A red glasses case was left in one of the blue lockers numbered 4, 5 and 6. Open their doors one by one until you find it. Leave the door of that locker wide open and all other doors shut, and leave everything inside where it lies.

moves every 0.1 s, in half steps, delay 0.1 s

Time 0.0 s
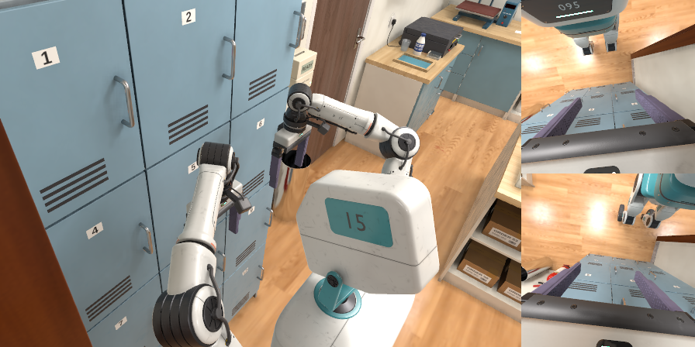C540 R535689478500600500439500421128e606644464 L487683399500600500439500421128e483633326

hold
L493506503502500504500
L483516509505498508486
L470528515509496512500
L459536522513494517475
L451540524517494522500
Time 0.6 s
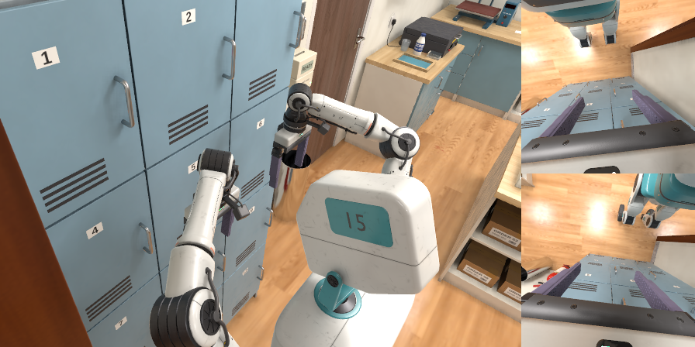C540 R535689478500600500439500421128e606644464 L480689402491599506442500419093e482633324

L448542525518492525473
L448540525517492526500e487506487
L448536525519492527477
L448532525519492527500
L450526521516492528494e492506498
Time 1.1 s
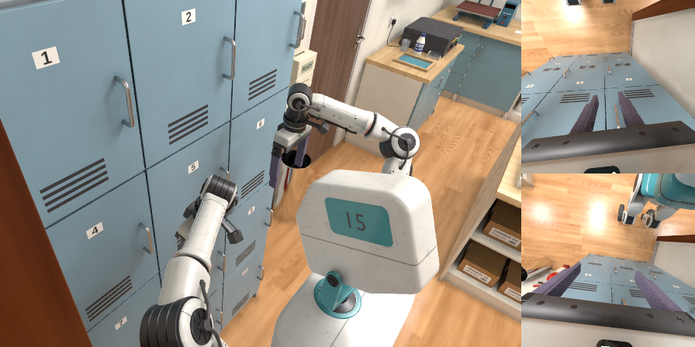C540 R535689478500600500439500421128e606643464 L466700409466591521448500415046e480634321

L451522520516494528500e484512504
L451518520516494528500e485512505
L456512518515494525500e494506510
L465508516513494522500
L472504511510494518500
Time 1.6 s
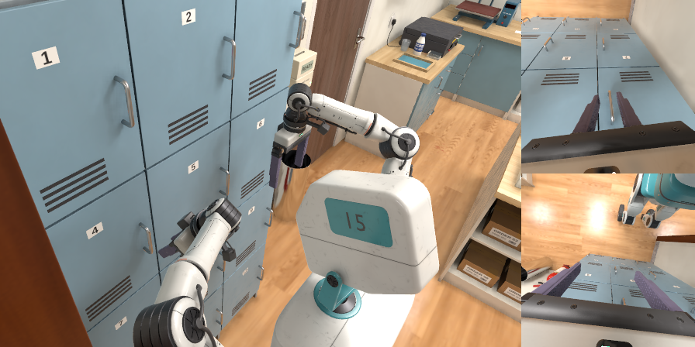C540 R535689478500600500439500421128e606643464 L454704415443577530453500412040e478636323

L482500508506496513500e501502510
L491500504502498508500e491508507
L496500502e486510503
Le490508501
L498500499
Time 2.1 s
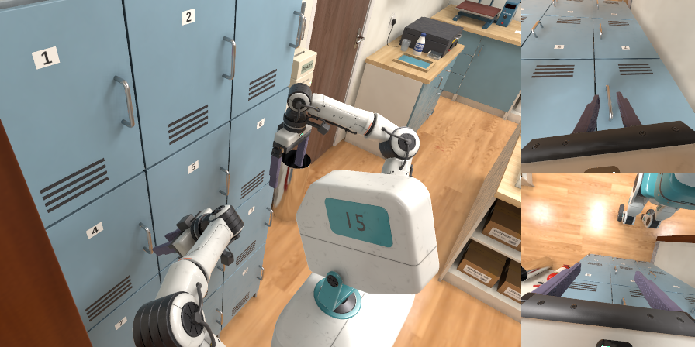C540 R535689478500600500439500421128e606644464 L451704416438572531455500411040e476637324

hold
hold
L496500502500500500486
L482502510
L464506521
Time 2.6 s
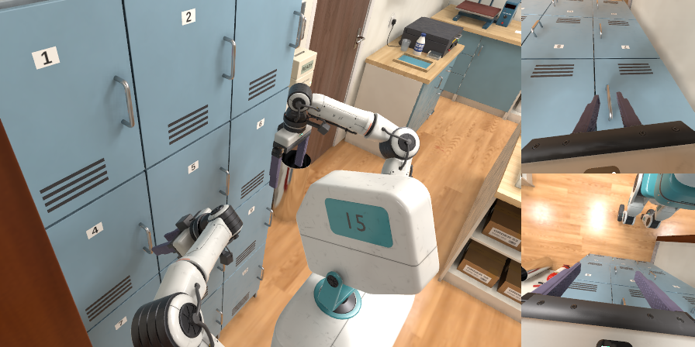C540 R535689477500600500439500421128e606644464 L449704417438572531455500411040e475638325

L450512526
L443514529
L455512524
L469508517
L486504508
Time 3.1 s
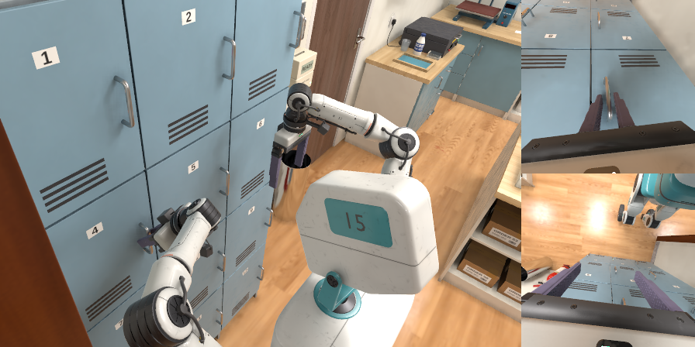C540 R535689477500600500439500421128e606644464 L437708423438572531455500411026e471643329

hold
L491502504502500501474
hold
hold
hold
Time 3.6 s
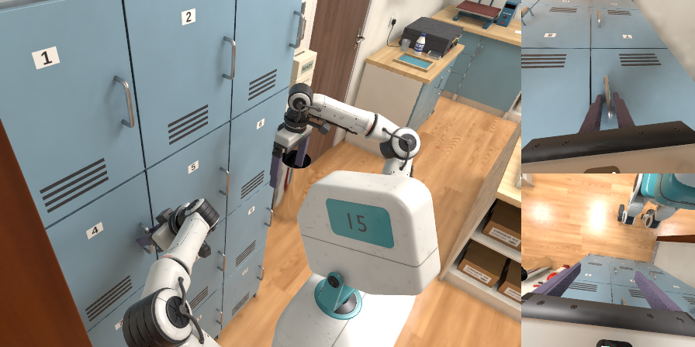C540 R535689477500600500439500421128e606644464 L437708423438572532454500411026e470643329

hold
hold
hold
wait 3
L499502502500496500500
L504502493500492500500
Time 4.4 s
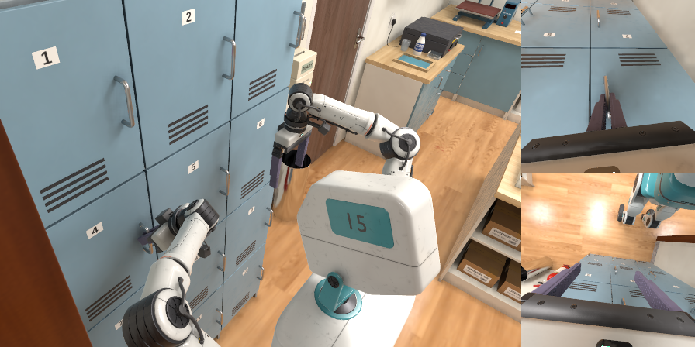C540 R535689477500600500439500421128e606644464 L437708423438571532455500411010e470643329

L514502485500488500500
L524502472500482500500e522482506
L537502454500476500500e529476506
L541502443500468500500e532474505
L543502432500462500500e536474503
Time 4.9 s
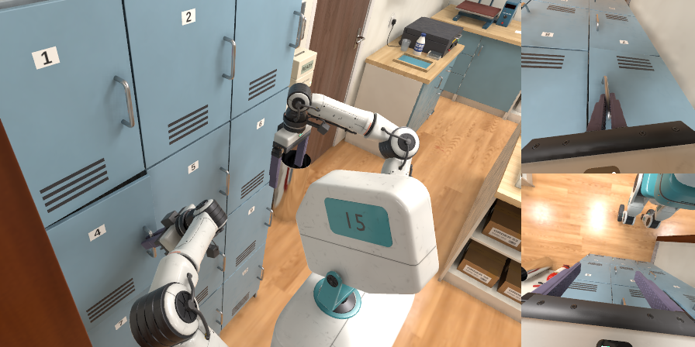C540 R535689477500600500439500421128e606643464 L442708417434571523467500406010e476639330

L544502419502460501500e535474495
L543502405502458501500e527478486
L538502397501462498500e502492473
L527502400502466497500e492498463
L519502406504470498500
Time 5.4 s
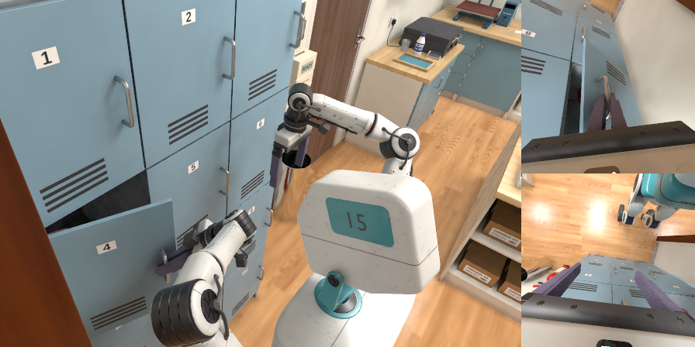C540 R535689478500600500439500421128e606643464 L454707393429570499500499400010e481634325

L509502426504478498500
L503502453504486498500
L497502477
hold
hold
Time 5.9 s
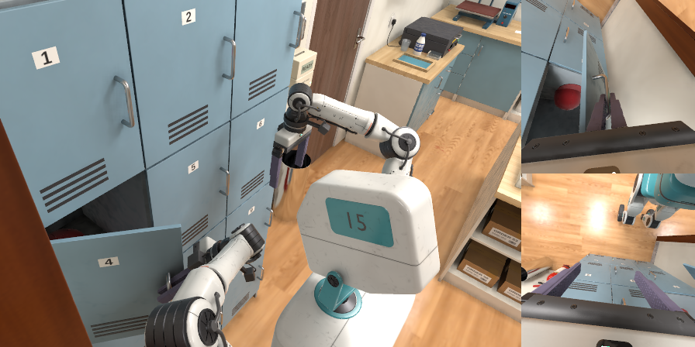C540 R535689478500600500439500421128e606643464 L457707379429570490513499401010e482633320

hold
L490502520504504498500
L488504544502510497500
L480502572502518497500
L472502593502526497500
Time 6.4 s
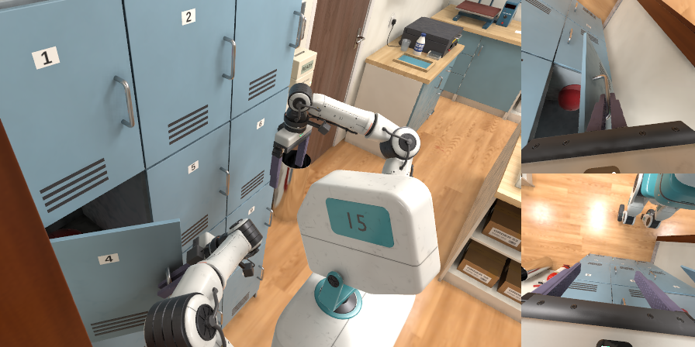C540 R535689477500600500439500421128e606643464 L455708390430572496505499400010e480634324

L464502600502532497500e482518526
L458502598502538497500e476520516
L455502587502538497500e469524509
L456502578501538498500e468526502
L460502567502538497500
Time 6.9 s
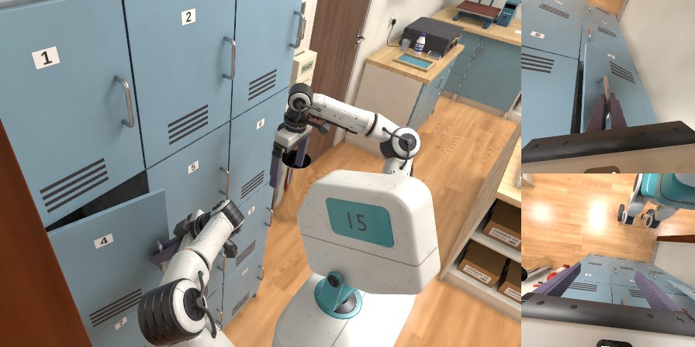C540 R535689477500600500439500421128e606644464 L445708411433573512481498402010e475640332

L466502554502536497500
L472502544502532497500
L474502540503536499500
L477502535504538500500
L479502532503534502500
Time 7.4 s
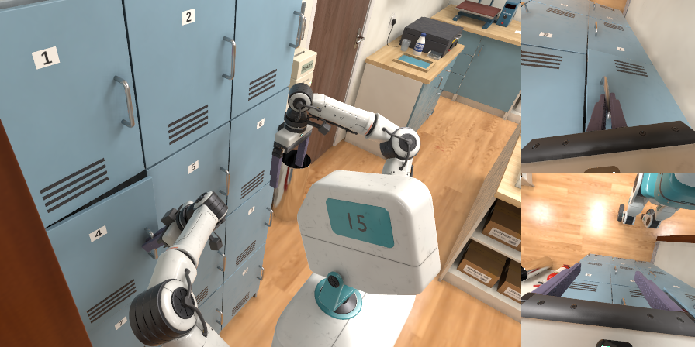C540 R535689477500600500439500421128e606644464 L439708419438576521467499406010e471644333

L480502525505528503500
L486502520505522503521
hold
hold
hold
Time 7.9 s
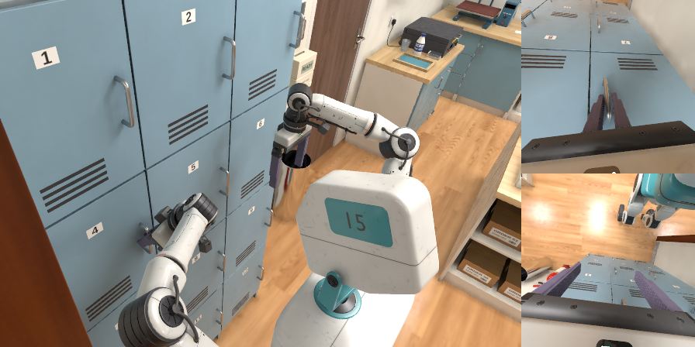C540 R535689478500600500439500421128e606644464 L437708422440575528458500409031e468646330

L499498502
hold
L499498502500502500500
hold
hold
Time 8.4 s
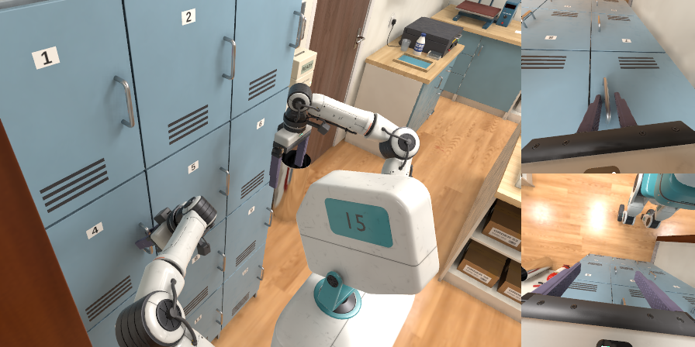C540 R535689477500600500439500421128e606644464 L437708422440575529456500410031e468646329

R485502498504502505500 L515492495
R467504492509504512480 L532484486
R451504485515506518500 L546470474498496499500
R440504480519506523460e502496497 L547452465497490493500
R436504478520508526460e499506506 L532434458494486490500
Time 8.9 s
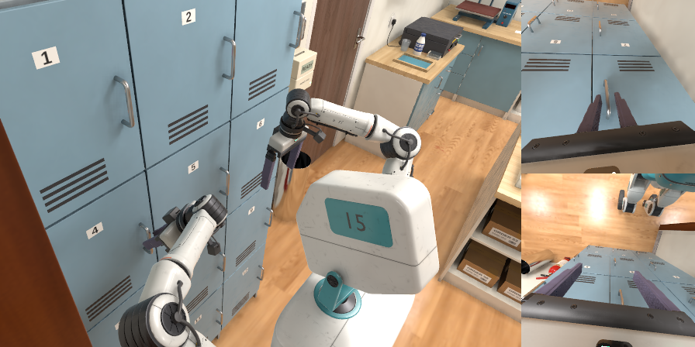C540 R525690475488599511436501423100e606642462 L446701417441576527459500409031e471642326

R436504478521508527460e498504503 L510422455494482487507
R438502479523508528471e499494495 L489418456495480485500
R442500480524508526479e497492493 L476418455497480486500
R449500488524508526500e494498499 L469422454496480488500
R454502496522508525500e492502505 L468426453496482488500
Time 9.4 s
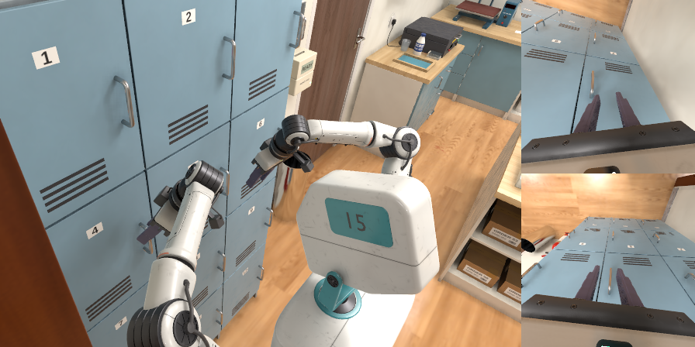C540 R507691470465586537429501429040e604642462 L442677403448585512478500402038e475638322

R461502507521508524500e492506509 L473432451497484489500
R468502514520506521500e491510511 L479442453498486492500
R478502513516504516500e495508509 L488460462499490495500
R486502512510504511500 L494474475499494497500
R493502508504502505500 L497486486
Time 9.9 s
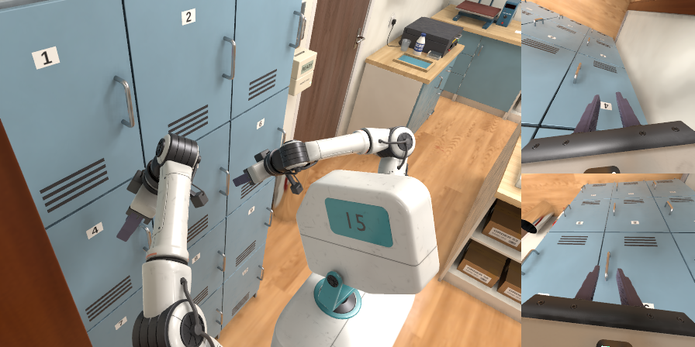C540 R501691472455574550426500433040e602643464 L438665394453588507487500401038e477636321

hold
R502500501
hold
hold
hold
R500504500 L499506502
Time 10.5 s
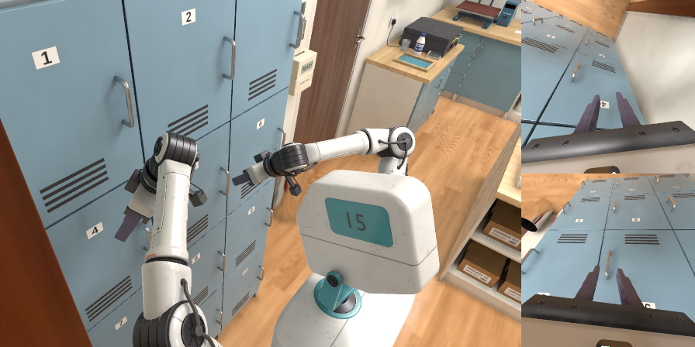C540 R500691473455573551426500433040e602643464 L438665393453588506487500401038e477636321

R500518500e500518500 L499518502e503516502
R500534500e500536500 L500534500e505534503
R500546500e500544500 L500544500e502544501
R499546502e500544500 L500548500e498544499
R500544500e500544500 L501544498e500542500
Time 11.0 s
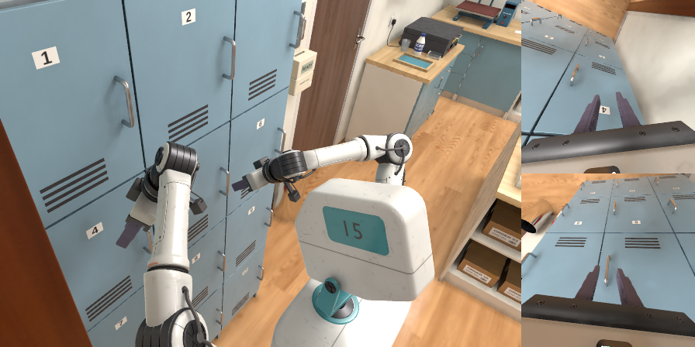C540 R500701473455573551426500433040e602652464 L438674393453588506487500401038e478645320

R500534500e500540500 L500534500e502540504
R500518500e500524500 L502516501e501522505
hold
hold
hold
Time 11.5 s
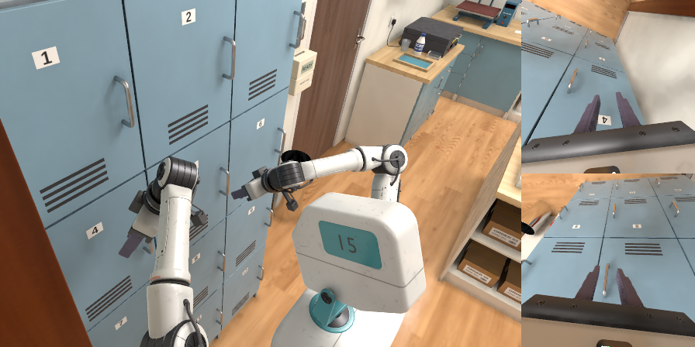C540 R500705473455573551426500433040e602657464 L438679393453588506487500401038e478650321

hold
R491504511500500500486
R481508521
R469514533
R464518541e470518519
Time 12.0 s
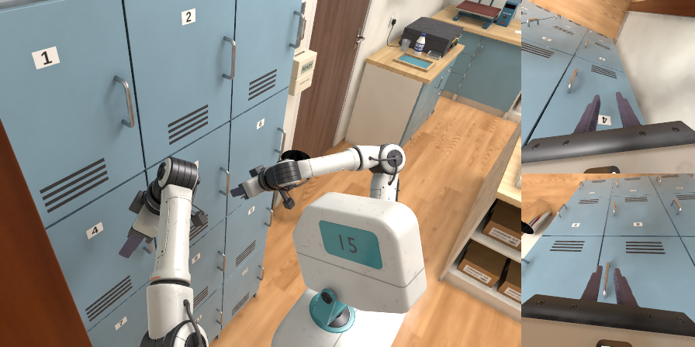C540 R496707477455573551426500433026e599658465 L438679393453588506487500401038e478650321

R465516540e470528526
R471514534e475522518
R478510524e483510509
R484506516
hold
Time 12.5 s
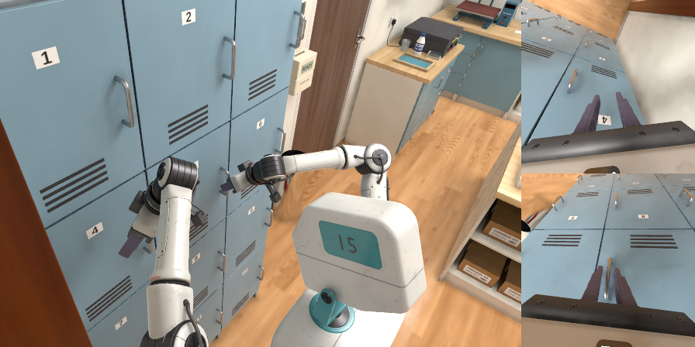C540 R489711485455573551426500433026e593662469 L438679393453588506487500401038e478650321

R499502502
R500500500500500500474
hold
hold
hold
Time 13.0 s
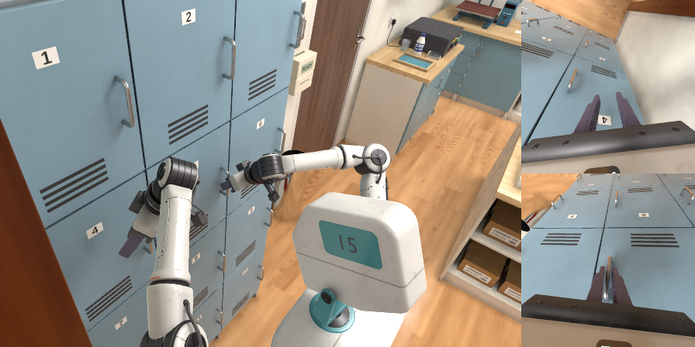C540 R489711486455573551426500433010e592662469 L438679393453588506487500401038e478650321

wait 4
R505502496500496500500
R509502489500492500500
R516502481500488500500
R525502470500486500500
R532502461500480500500
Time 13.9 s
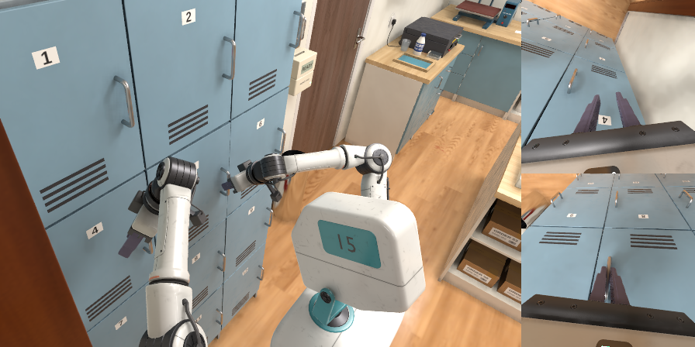C540 R491711484452573548430500429010e597663470 L438679393453588506487500401038e478650321

R534502455500474500500
R538502441500470500500e556530515
R540502429502466501500
R539500416502464501500
R536500408500464500500
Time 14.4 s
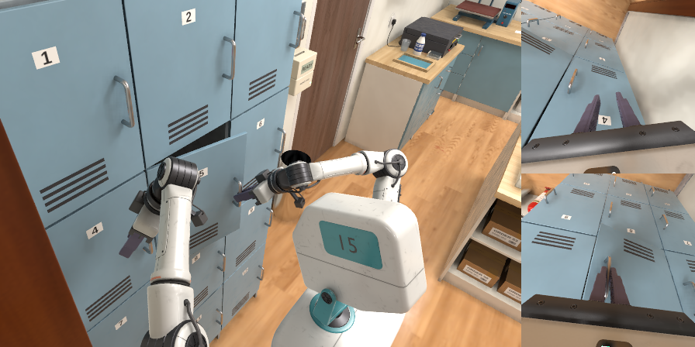C540 R502711468439571535450500413010e613671473 L438679393453588506487500401038e478650321

R527500400502464501500 L497502498
R520500396502466501500
R513500392502470501500e500492496
R507500395502474501500
R498500401502478501500
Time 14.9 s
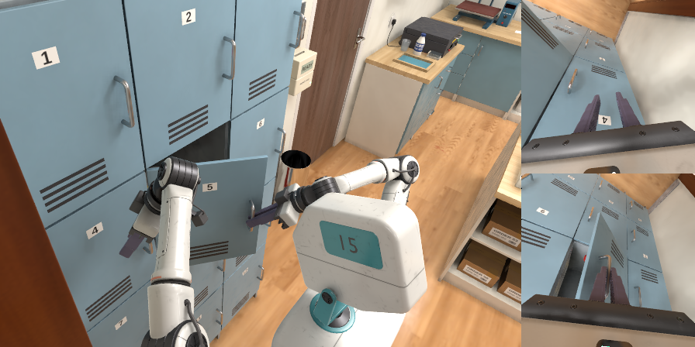C540 R509711441430570516476499403010e618671471 L438679393453588506487500401038e478650321

R494500413502482501500
R492500435502486501500
R494500459503492499500
R495500481503496499500
hold
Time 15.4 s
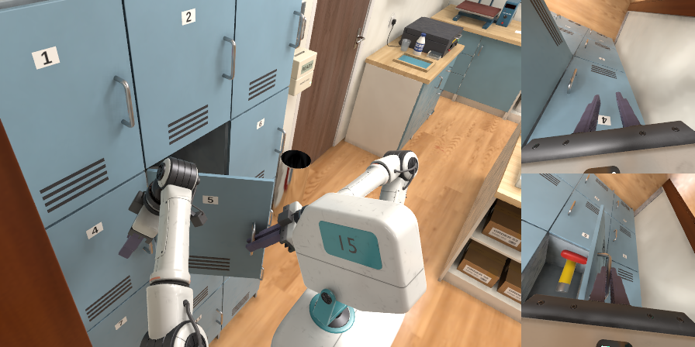C540 R508711423428569508488499401010e613663467 L438679393453588506487500401038e478650321

R498500499
hold
R500500500503498499510
R500500500503498499508
hold
hold
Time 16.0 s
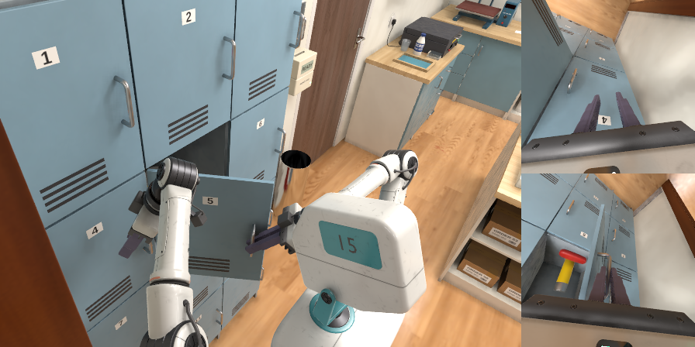C540 R508711423428569508489500401020e613663467 L438679393453588506487500401038e478650321

hold
hold
hold
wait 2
R516496500
R535488500
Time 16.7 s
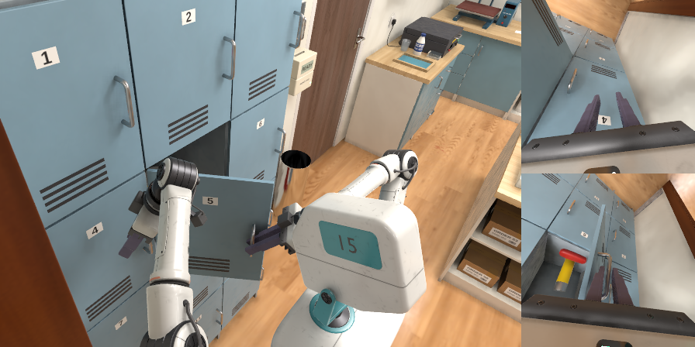C540 R509711423428569508489500401018e614664467 L438679393453588506487500401038e478650321

R556480503
R570472511
R575466526e559564519
R573460541
R557458557499494497500
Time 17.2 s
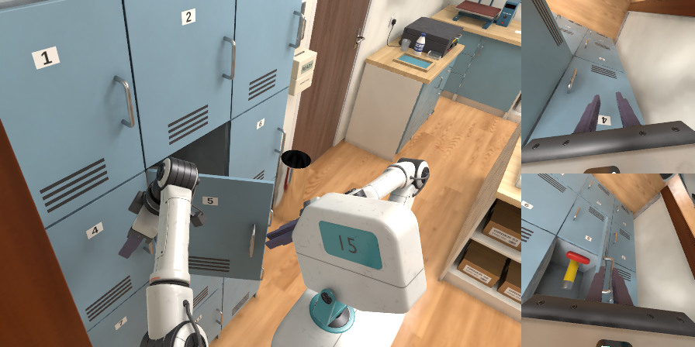C540 R526703427428569508489500401018e630678471 L438679393453588506487500401038e478650321

R536456565500486496482
R507458567500478493500
R479462562501472491500
R457472549501470491500
R447480531502470492500
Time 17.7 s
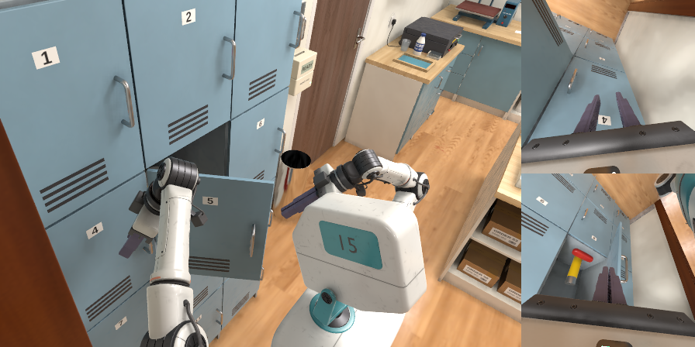C540 R529692443431572494509500400000e630685474 L438679393453588506487500401038e478650321

R448486513503476495500e452472511
R455490501502484497500e440492522
R460494497502486497500e425512532
R459494494501486498500e418520532
R457496482500490500500e430508519
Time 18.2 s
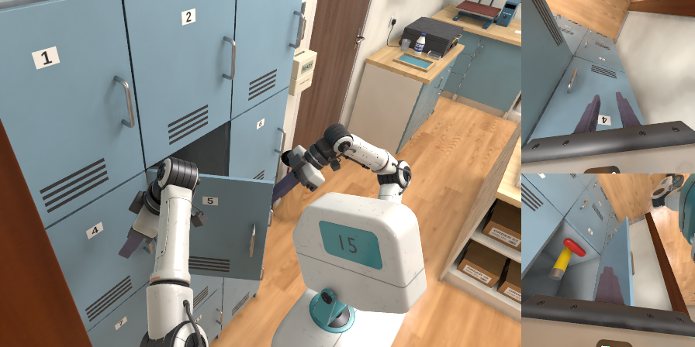C540 R516689445438576481529500404000e611684481 L438679393453588506487500401038e478650321

R457498470500492500500e449490504
R473496467e469484498
R491498472
R500500484
R501500494500500500500
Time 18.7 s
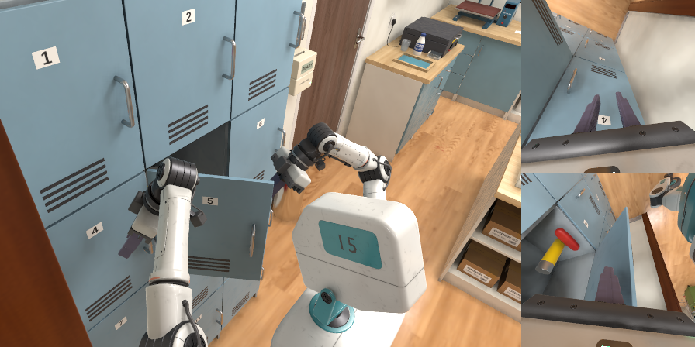C540 R509688438439577478533500406000e603681481 L438679393453588506487500401038e478650321

hold
hold
R500500488500498500500
R500500472500494500500
R501500459500492500500
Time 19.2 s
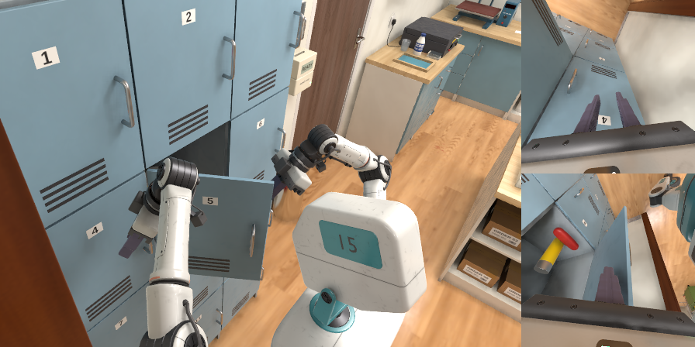C540 R509688436440577478535500406000e603680481 L438679393453588506487500401038e478650321

R500500449500490500500
R497500435500488500500
R492500423500486500500e464480490
R486500422500484500500e458480489
R483500427500484500500e459480487
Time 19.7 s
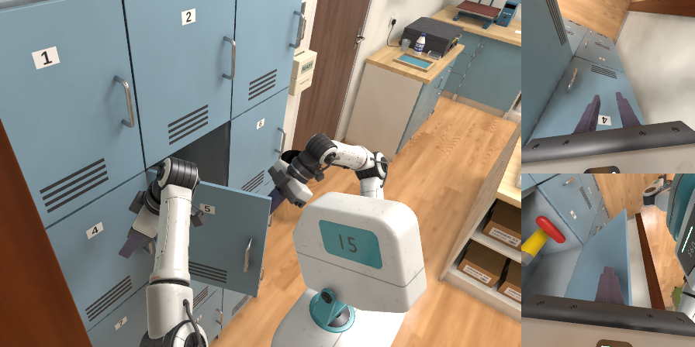C540 R508688419443577471545500411000e595675478 L438679393453588506487500401038e478650321

R483500439500488500500e463482487
R484500449499490502500e467486489
R484498460499492502500
R486500468500492500500
R488500474500494500500
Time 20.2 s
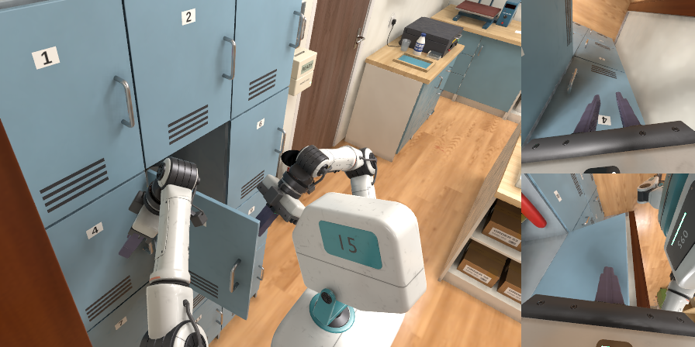C540 R503688404446577465555500416000e586671475 L438679393453588506487500401038e478650321

R490500478498496499500
R492500482500496500500
R494500487499496502500
R495500492
R498500499500500500500
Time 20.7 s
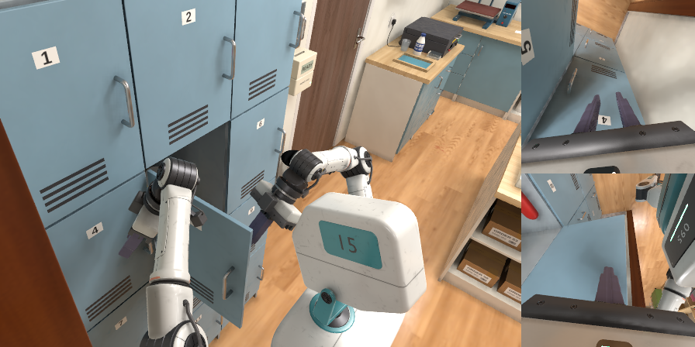C540 R501688399447576463557500418000e583669473 L438679393453588506487500401038e478650321

hold
R500500500
R502500501
R510496511
R522492522501500498510
